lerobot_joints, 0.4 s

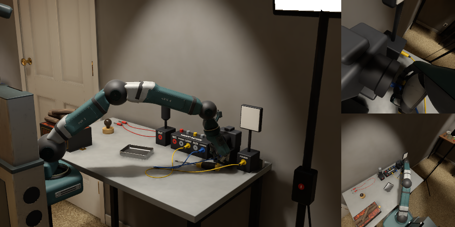R joints 43 43 64 57 55, 570 -427 33, 25 45 -86, -1 -89 -46, 1, tips 17 34 107, 20 55 108, 7 45 63. Torso joints 411. Camera -636 -1294 669, 70 66 -28, 69 -73 1
{"j1.pos": 43.0, "j2.pos": 43.5, "j3.pos": 64.4, "j4.pos": 57.1, "j5.pos": 55.2, "grip.pos": 1, "thumb_x.pos": 17.4, "thumb_y.pos": 34.1, "thumb_z.pos": 106.9, "index_x.pos": 20.3, "index_y.pos": 55.0, "index_z.pos": 107.7, "middle_x.pos": 6.6, "middle_y.pos": 45.2, "middle_z.pos": 62.7, "t1.pos": 411.1}

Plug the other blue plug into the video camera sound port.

{"j1.pos": 42.6, "j2.pos": 44.4, "j3.pos": 62.9, "j4.pos": 57.7, "j5.pos": 55.6, "grip.pos": 0, "thumb_x.pos": 17.8, "thumb_y.pos": 42.3, "thumb_z.pos": 103.6, "index_x.pos": 20.8, "index_y.pos": 46.1, "index_z.pos": 101.8, "middle_x.pos": 6.6, "middle_y.pos": 45.2, "middle_z.pos": 62.8, "t1.pos": 411.1}
